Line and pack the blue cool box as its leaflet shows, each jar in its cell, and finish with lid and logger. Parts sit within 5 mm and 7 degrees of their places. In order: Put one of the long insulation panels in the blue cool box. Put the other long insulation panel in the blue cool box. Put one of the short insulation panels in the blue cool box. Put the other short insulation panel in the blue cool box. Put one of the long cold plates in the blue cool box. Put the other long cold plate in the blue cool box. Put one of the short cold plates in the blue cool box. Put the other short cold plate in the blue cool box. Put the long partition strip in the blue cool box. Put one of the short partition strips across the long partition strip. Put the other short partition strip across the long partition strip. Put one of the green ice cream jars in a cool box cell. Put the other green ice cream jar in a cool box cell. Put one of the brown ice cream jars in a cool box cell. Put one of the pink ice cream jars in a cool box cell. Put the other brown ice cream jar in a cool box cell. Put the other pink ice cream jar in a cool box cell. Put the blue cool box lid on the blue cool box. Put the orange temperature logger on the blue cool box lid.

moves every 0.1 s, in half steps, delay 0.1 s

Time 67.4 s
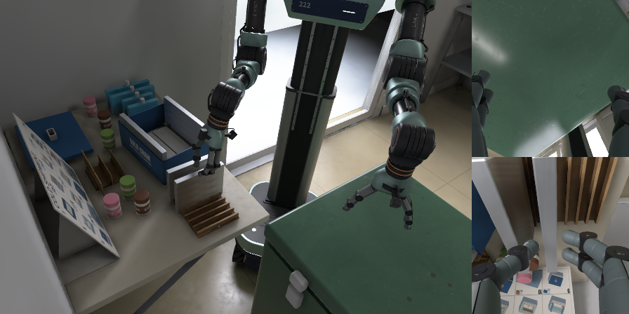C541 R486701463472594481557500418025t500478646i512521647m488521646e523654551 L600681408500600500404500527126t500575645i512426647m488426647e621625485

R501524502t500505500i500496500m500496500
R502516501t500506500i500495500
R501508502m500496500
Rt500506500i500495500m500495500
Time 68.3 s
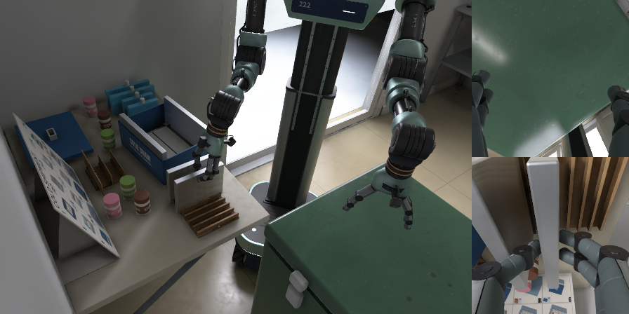C541 R486707463472594481557500418015t500484646i512516647m488516647e522654551 L600681408500600500404500527126t500575645i512426647m488426647e621625485

hold
Ri500483492
R501494502i500483493
R501472502
R501444502
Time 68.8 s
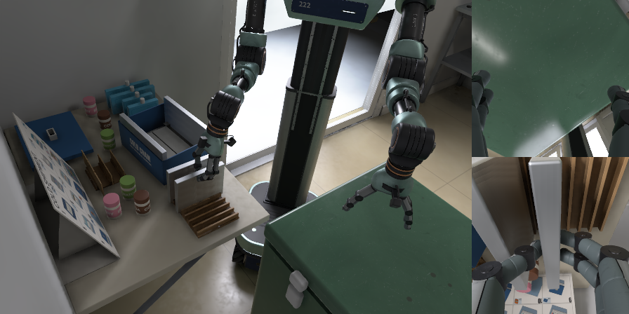C541 R486706463472594481557500418012t500486645i512515646m488515646e522654551 L600681408500600500404500527126t500575645i512426647m488426647e621625485

R501416502
R501396502
R501390502
R501384502
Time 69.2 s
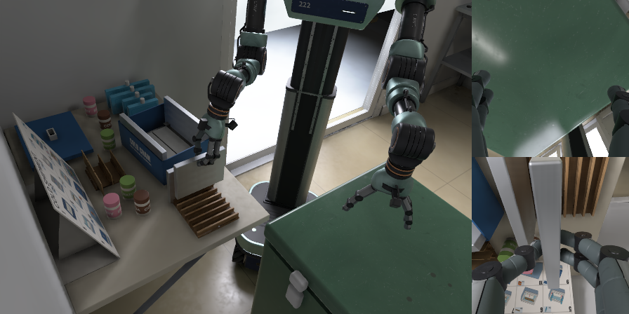C541 R486688463472594481557500418012t500486645i512515646m488515646e523653549 L600681408500600500404500527126t500575645i512426647m488426647e621625485

R497392513
R491400527
R479432560498496499500
R466470590498490499500
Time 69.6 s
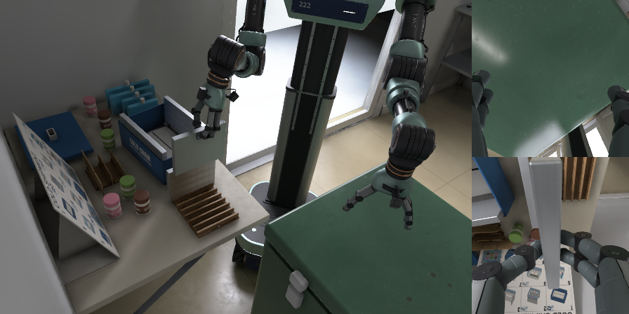C541 R485666466472594480557499418012t500486645i512515646m488515646e521651544 L600681408500600500404500527126t500575645i512426647m488426647e621625485

R460502604498488499500
R458514606498490499500
R462520599499492498500
R466518590499492498500
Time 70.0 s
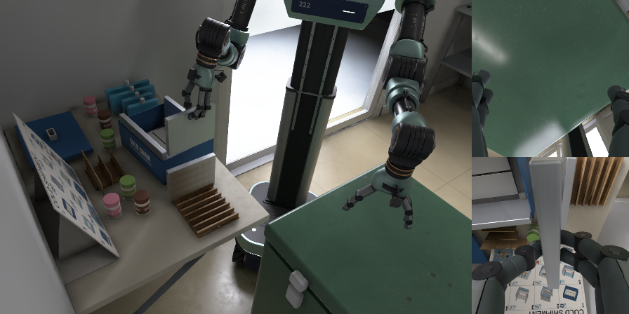C541 R476666487475594476564497423012t500486645i512515646m488515646e504655564 L600680408500600500404500527126t500575645i512426647m488426647e621625485

R473516576499492498500
R483510559499494498500
R492504533499496498500
R497500513
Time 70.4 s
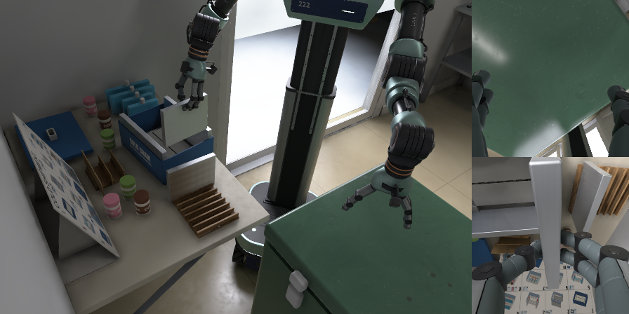C541 R471670502477594475567496426012t500486645i512515646m488515646e481647588 L600680408500600500404500527126t500575645i512426647m488426647e621624485

hold
hold
hold
hold
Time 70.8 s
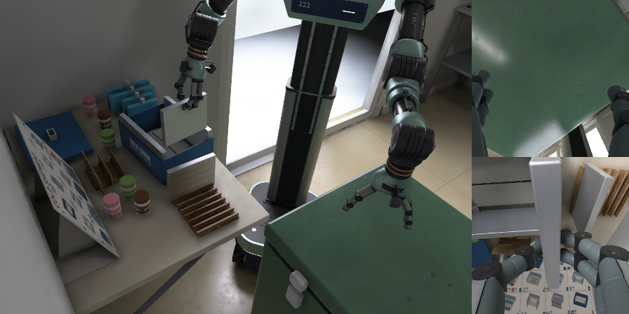C541 R471670502478594474568496426012t500486645i512515646m488515646e478644591 L600681408500600500404500527126t500575645i512426647m488426647e621624485

R502504506
R502512506
R503520503
R502528501
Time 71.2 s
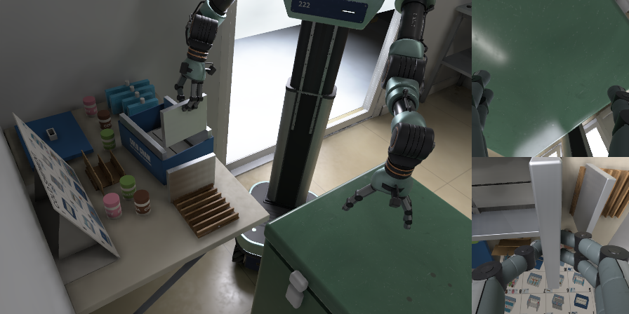C541 R470672503478594474568496426012t500486645i512515646m488515646e479645592 L600680408500600500404500527126t500575645i512426647m488426647e621624485

R502540501
R502554501498500501500
R504566501495500497500
R506572500495500495500t500521490m500483493
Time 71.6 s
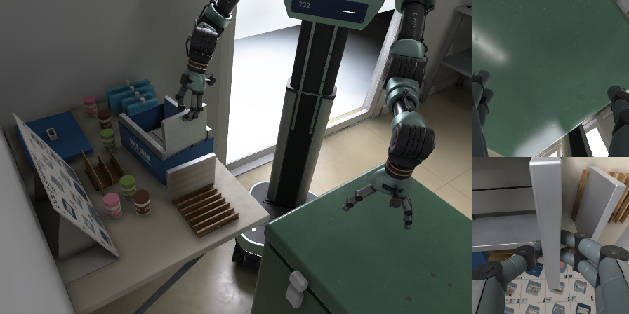C541 R471682502478594474568495426012t500486645i512515646m488515646e484648594 L600681408500600500404500527126t500575645i512426647m488426647e621624485

R506568498495500495500
R506562498495500495500
R506552498498500499500
R504544499
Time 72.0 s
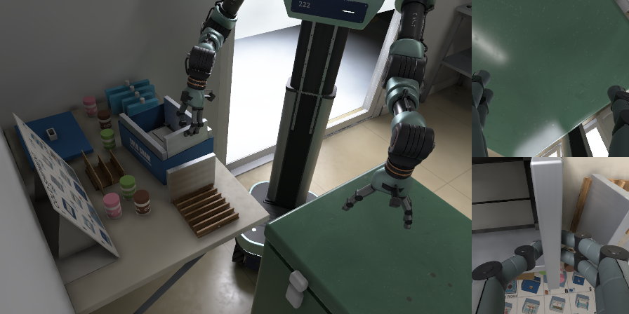C541 R472697502481594471567491427012t500486645i512515646m488515646e491651597 L600681408500600500404500527126t500575645i512426647m488426647e621624485

R504536499503500503500
R504528499506500507500
R504520499506500507500
R504516501505500505500
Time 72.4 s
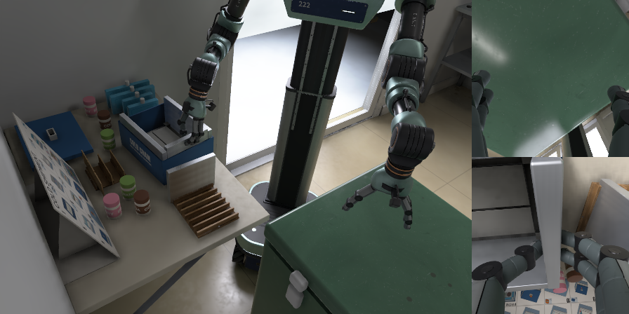C541 R472705501478594474568495426012t500486645i512515646m488515646e498654595 L600681408500600500404500527126t500575645i512426647m488426647e621624485

R502508501503500503500
hold
hold
R501500502t500516493i500486494m500486494
Rt500505498i500495498m500495498
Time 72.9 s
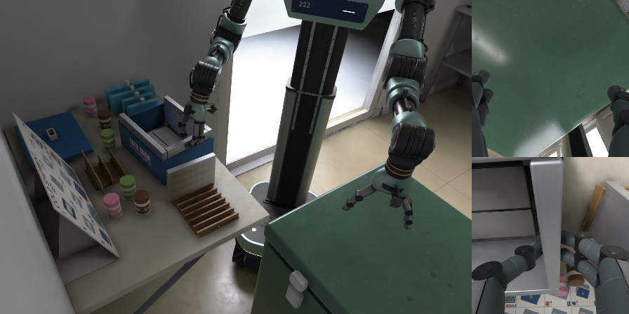C541 R472707501476594475568498426012t500486645i512515646m488515646e502656594 L600680408500600500404500527126t500575645i512426647m488426647e621624485

Rt500499500i500501500m500501500
R501494502t500498500i500502500m500502500
R501474502500502500500t500497500i500503500m500503500
R500456500500508500500t500496500i500504500m500504500
R502462499503530495500t500495500i500504500m500504500
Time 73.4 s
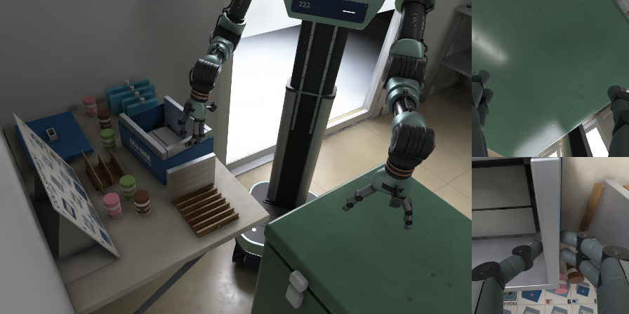C541 R472703501476594476567498426018t500483645i512518646m488518646e501655594 L600681408500600500404500527126t500575645i512426647m488426647e621624485

R503482497506552490500i500502500m500502500
R503494495507562488500i500501500
R502496493507564488500
R502496491505564486500
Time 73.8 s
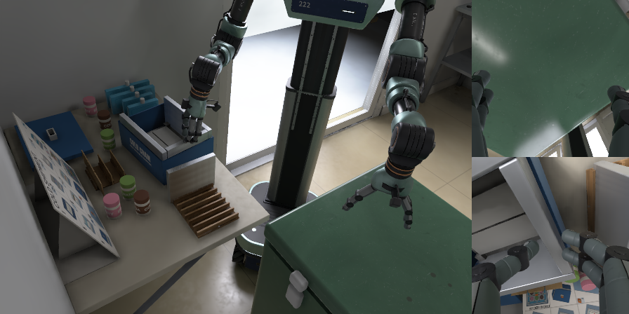C541 R472700500476596488535497406025t500478645i512521647m488521646e502657585 L600681408500600500404500527126t500575645i512426647m488426647e621624485

R502496491503566487500
R502494493501564487500
R502494491498564486500
R501494489496564486500
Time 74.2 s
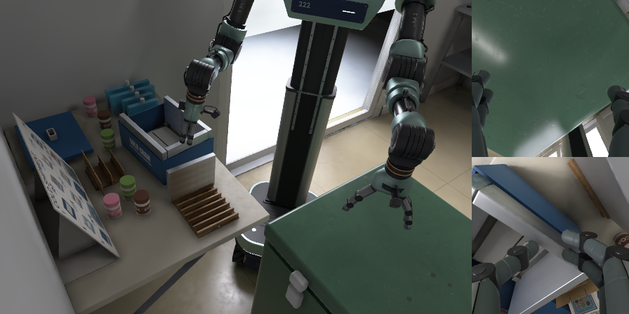C541 R473699498483599500487498401025t500478645i512521647m488521646e502656575 L600681408500600500404500527126t500575645i512426647m488426647e621624485

R501494489496564486500
R503494487494566487500
R504496484493564488500
R504496484491564490500
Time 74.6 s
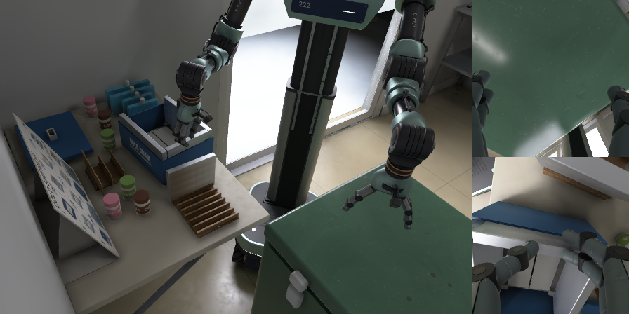C541 R473699495494600502443499418025t500478645i512521647m488521646e497654570 L600681408500600500404500527126t500575645i512426647m488426647e621624485

R504494484489566490500
R506494484489566490500
R506494482488566493500
R505494480486564495500
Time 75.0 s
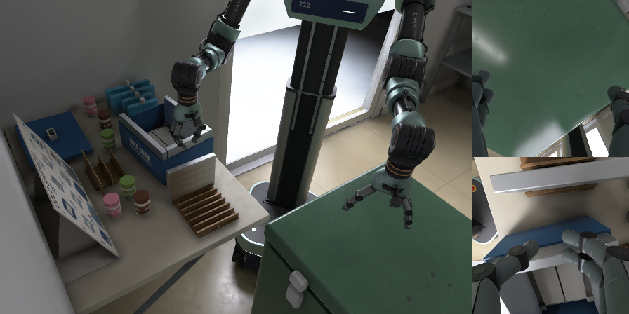C541 R474698491501600496411499454025t500478645i512521647m488521646e495653569 L600680408500600500404500527126t500575645i512426647m488426647e621624485

R507494480486566495500
R509494479487566497500
R508494477485564500500
R510494475486564502500
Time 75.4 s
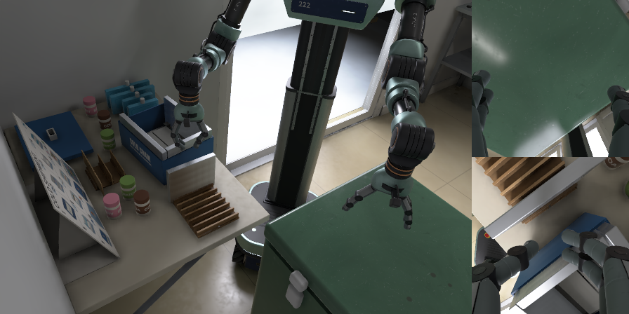C541 R475697486499599486400499501025t500478645i512521647m488521646e495654570 L600681408500600500404500527126t500575645i512426647m488426647e621624485

R509494473486564504500
R511494470487564506500
R511494470487564506500
R511494470488564507500
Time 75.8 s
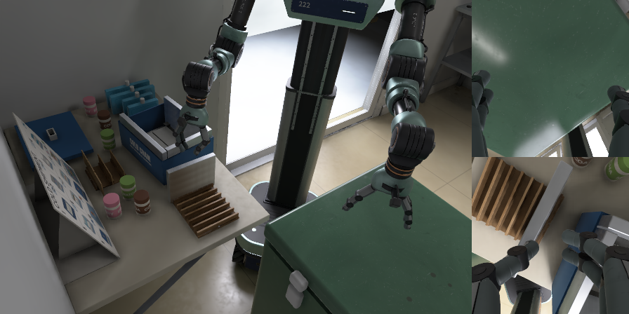C541 R477697479488597479411499546025t500478645i512521647m488521646e503656568 L600681408500600500404500527126t500575645i512426647m488426647e621624485

R511494472488560509500
R509496479492550508500
R505496488493536506500
R503498495497522503500
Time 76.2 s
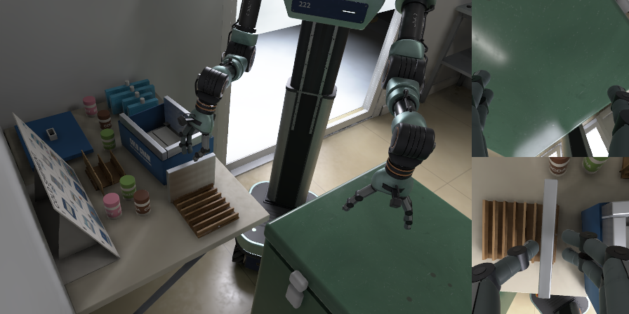C541 R478696474475595480437500578025t500478645i512521647m488521646e513657562 L600681408500600500404500527126t500575645i512426647m488426647e621624485

R502500499499512502500
R501498502
hold
hold
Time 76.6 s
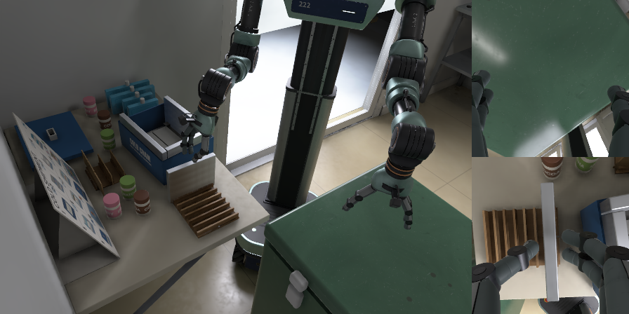C541 R479696473472594481443500582025t500478645i512521647m488521646e516656560 L600681408500600500404500527126t500575645i512426647m488426647e621625485

hold
R501514502
R502528501
R503534503
R501530504
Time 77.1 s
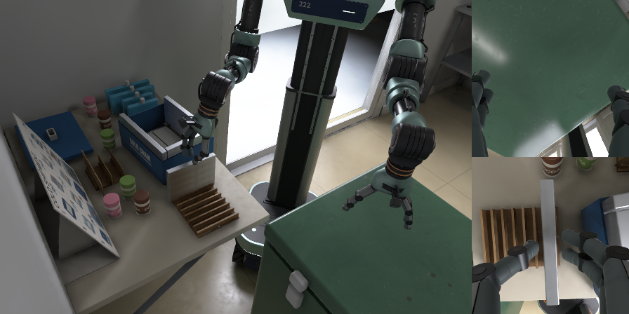C541 R479699473472594481443500582025t500478645i512521647m488521646e516657560 L600681408500600500404500527126t500575645i512426647m488426647e621624485

R501528502
R501524502t500504500i500496500m500496500
R501516502i500495500
R501508502t500504500m500496500
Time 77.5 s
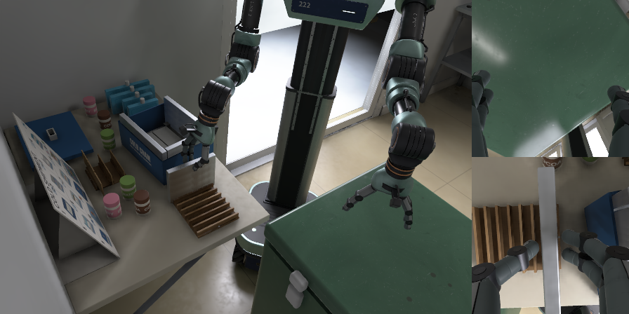C541 R479705473472594481443500582024t500479645i512520647m488520646e517657561 L600681408500600500404500527126t500575645i512426647m488426647e621624485

Rt500504500i500495500m500496500
Rt500504500i500495500m500496500
Rt500499500i500495500m500496500
Rt500504499i500497499m500498499
Rt500513495i500491496m500492497
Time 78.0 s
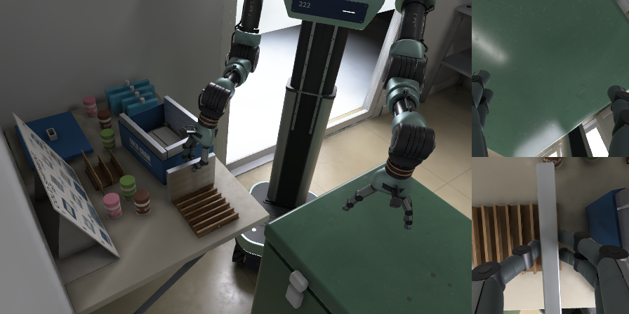C541 R479707473472594481443500582016t500482646i512514647m488515647e517657561 L600681408500600500404500527126t500575645i512426647m488426647e621624485

Rt500522490i500486493m500486494
Rt500523488i500483492m500484493
R501498502t500523489i500482492m500483493
R501494502t500522489
R501474502
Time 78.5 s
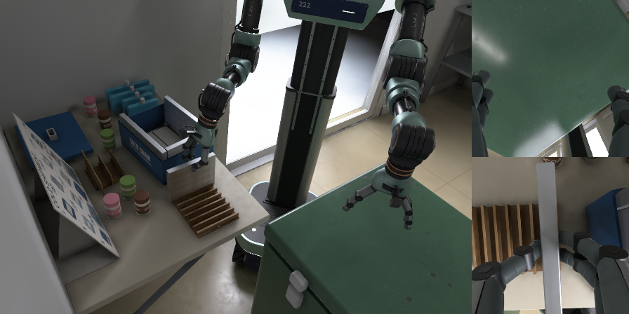C541 R479707473472594481443500582012t500485645i512514646m488514646e517657561 L600681408500600500404500527126t500575645i512426647m488426647e621624485

R498450499500496500500
R482432488500482500500
R466424480500472500500
R451416472500470500500
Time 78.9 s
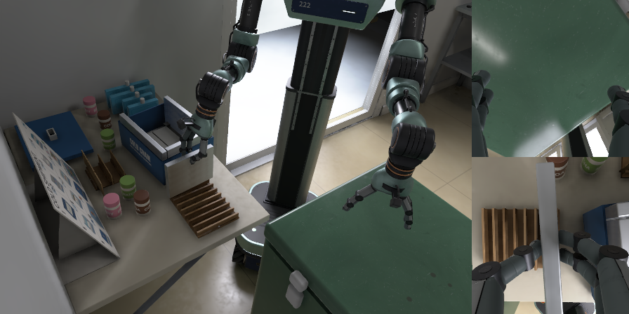C541 R476696471473594479436499577012t500485645i512514646m488514646e515656560 L600681408500600500404500527126t500575645i512426647m488426647e621624485

R446414467500474500500
R441408464500476500500
R446412467500478500500
R460430475500482500500
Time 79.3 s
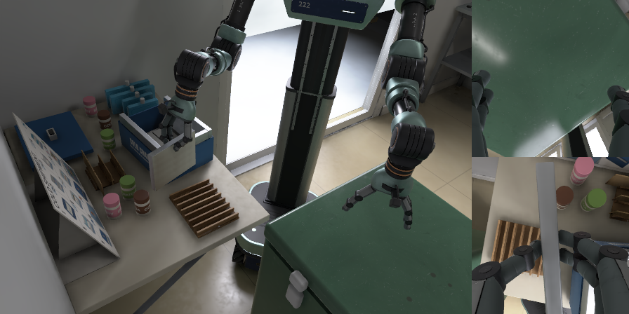C541 R465678463478594474423499564012t500485645i512514646m488514646e500650552 L600681408500600500404500527126t500575645i512426647m488426647e621624485

R473450484501486502500
R488474495
hold
hold
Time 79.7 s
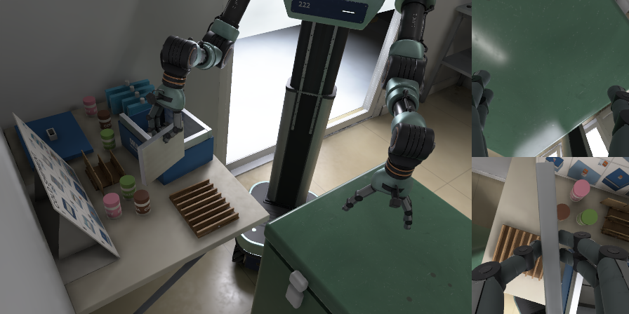C541 R459669460480594473418499557012t500485645i512514646m488514646e493645547 L600681408500600500404500527126t500575645i512426647m488426647e621625485

R501498502
B499500499
B492499491
B480498476
B466497458
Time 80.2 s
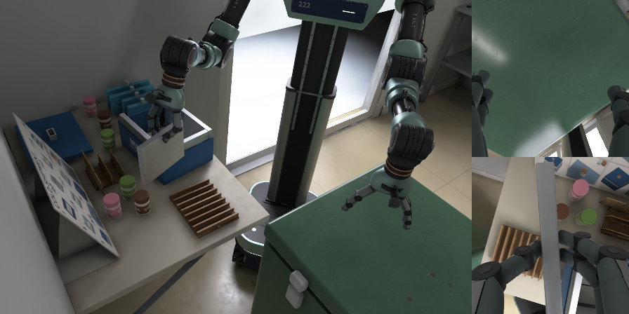C541 R458670461479594473418498558012t500485645i512514646m488514646e493645549 L599681408500600500404500528126t500575645i512426647m488426647e621625486

B455496445
B447495436
B445495434
B448496436
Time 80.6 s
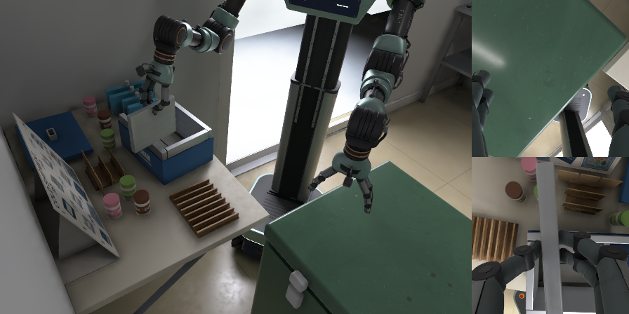C541 R445669500475594477428498570012t500485645i512514646m488514646e492645582 L576681426500600500409500542126t500575645i512426647m488426647e610626500

B455496445
B466497457
B480499474
B493500490
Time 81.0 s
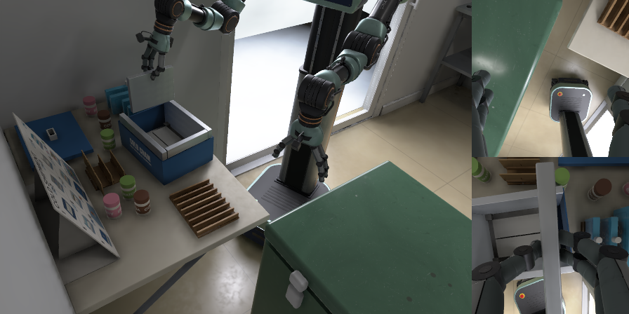C541 R438669546472594480441499580012t500485645i512514646m488514646e498645616 L554680451500600500417501556126t500575645i512426647m488426647e599624516

hold
hold
hold
hold
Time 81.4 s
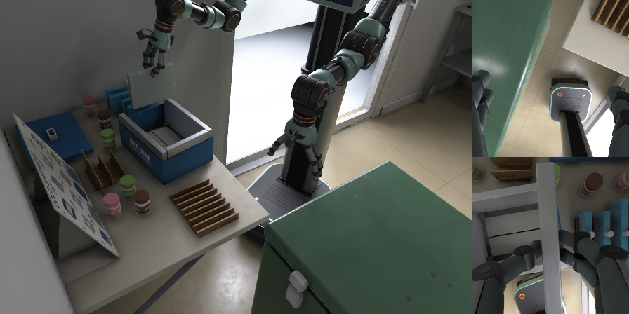C541 R437670548472594481442499582012t500485645i512514646m488514646e498645619 L552681451500600500418500558126t500575645i512426647m488426647e598624517

hold
hold
hold
hold
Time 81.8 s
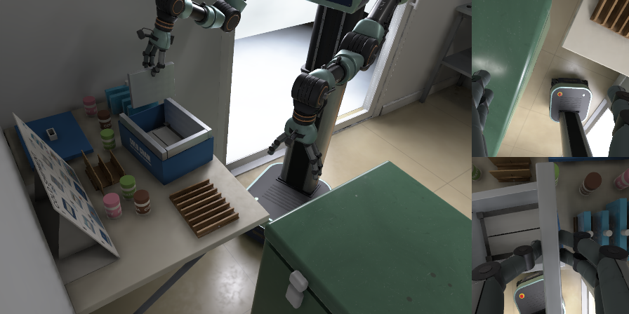C541 R438669550471594481442499582012t500485645i512514646m488514646e498645620 L552680453500600500418500558126t500575645i512426647m488426647e599625518

hold
R488500493502494501500
R475500490502486501500
R470498489502484501500
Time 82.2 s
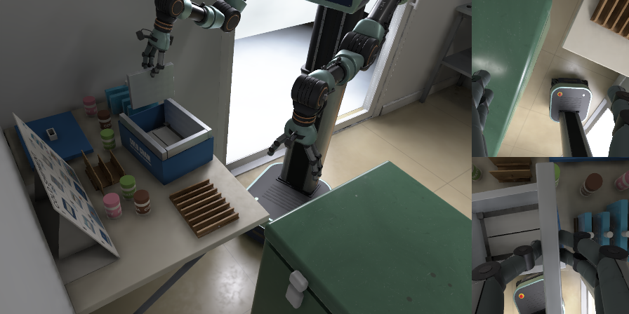C541 R436670548472594482441498581012t500485645i512514646m488514646e498644619 L552681452500600500418500558126t500575645i512426647m488426647e599624518

R474498488501488502500
R485500492501492502500
hold
hold
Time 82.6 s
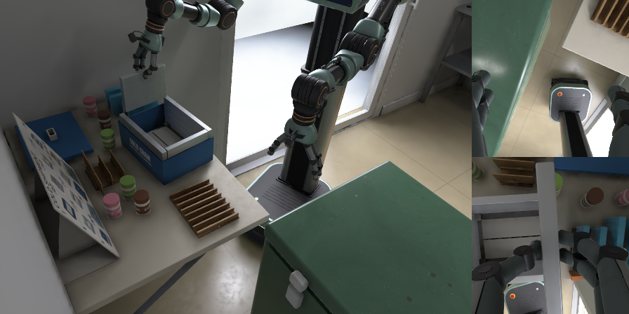C541 R431670545473594480434496575012t500485645i512514646m488514646e495641616 L552681452500600500418500558126t500575645i512426647m488426647e599625518

hold
hold
hold
R503504503 L503498503
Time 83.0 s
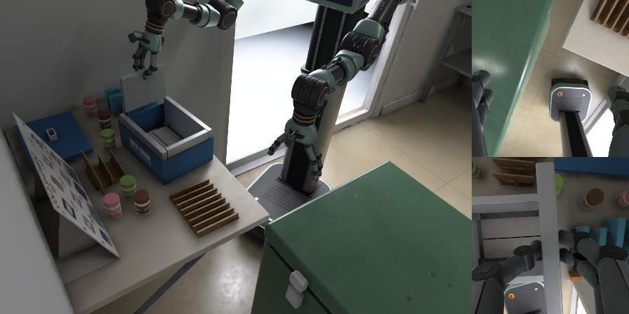C541 R431670545472594480433496574012t500485645i512514646m488514646e495641616 L552680452500600500418500558126t500575645i512426647m488426647e599625518

R505510505501502502500
R505520505
R505528503
R502544501
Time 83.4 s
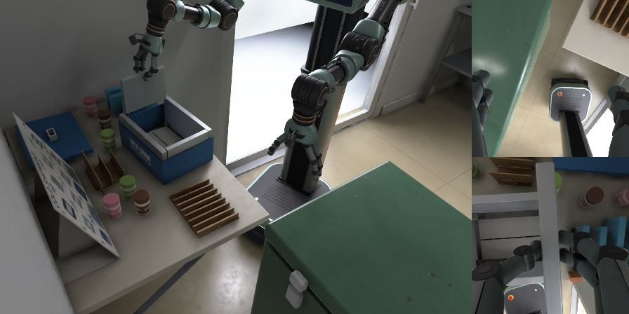C541 R431673546471594481434495575012t500485645i512514646m488514646e496642617 L552681452500600500418500558126t500575645i512426647m488426647e599625518

R501556504
R500566506503500503500
R498570507506500507500
R500568506506500507500
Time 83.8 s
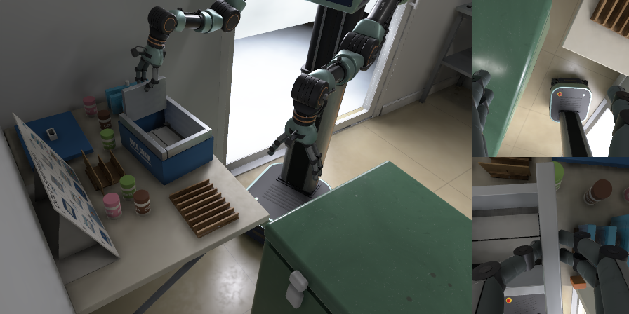C541 R431685546471594482434494575012t500485645i512514646m488514646e499644618 L552681452500600500418500558126t500575645i512426647m488426647e599625518

R501558504
R501548504
R499542504498500499500t500521490i500481492m500482492
R500534506495500497500
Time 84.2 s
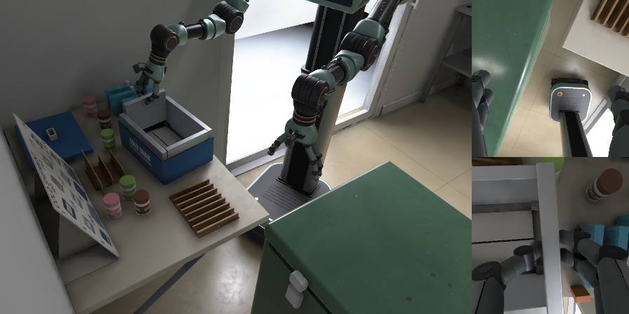C541 R430699547468593484434490575012t500485644i512514646m488514646e501646617 L552681452500600500418500558126t500575645i512426647m488426647e599625518

R500526506495500495500
R499520504495500495500
R501514502495500495500
R501506502
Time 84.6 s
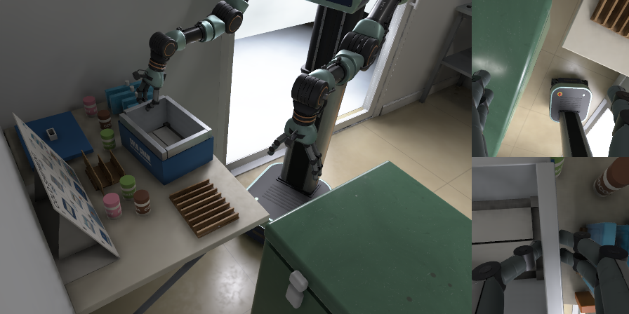C541 R430706548471594481434495575012t500485645i512514646m488514646e500646618 L552681452500600500418500558126t500575645i512426647m488426647e599625518

hold
hold
R502498501t500516493i500486494m500486494
Rt500505498i500495498m500495498
Rt500499500i500501500m500501500
